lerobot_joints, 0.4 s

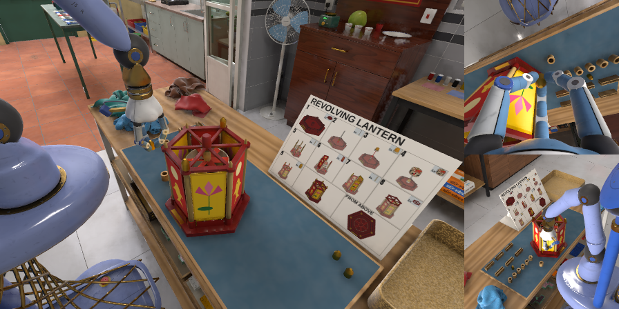R joints -15 6 -18 137 4 37 -44, 355 -13 982, 0 0 -100, 79 62 0, 11, tips 0 -14 146, 11 6 146, -11 7 146. Torso joints 579. Base. Camera 187 -594 1396, 49 61 -62, 80 -60 4
{"j1.pos": -14.6, "j2.pos": 6.2, "j3.pos": -18.1, "j4.pos": 137.1, "j5.pos": 3.6, "j6.pos": 36.9, "j7.pos": -44.4, "grip.pos": 8, "thumb_x.pos": 0.0, "thumb_y.pos": -14.4, "thumb_z.pos": 145.9, "index_x.pos": 11.3, "index_y.pos": 6.5, "index_z.pos": 146.1, "middle_x.pos": -11.4, "middle_y.pos": 6.7, "middle_z.pos": 145.9, "t1.pos": 578.7, "forward.pos": 0.0, "left.pos": 0.0, "turn_left.pos": 0.0}

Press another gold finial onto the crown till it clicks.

{"j1.pos": -8.9, "j2.pos": -1.1, "j3.pos": -23.2, "j4.pos": 129.0, "j5.pos": -0.6, "j6.pos": 52.3, "j7.pos": -50.9, "grip.pos": 0, "thumb_x.pos": 0.0, "thumb_y.pos": 0.8, "thumb_z.pos": 137.6, "index_x.pos": -7.4, "index_y.pos": -4.6, "index_z.pos": 134.3, "middle_x.pos": 5.8, "middle_y.pos": -5.0, "middle_z.pos": 133.9, "t1.pos": 578.7, "forward.pos": 0.0, "left.pos": 0.2, "turn_left.pos": 0.0}
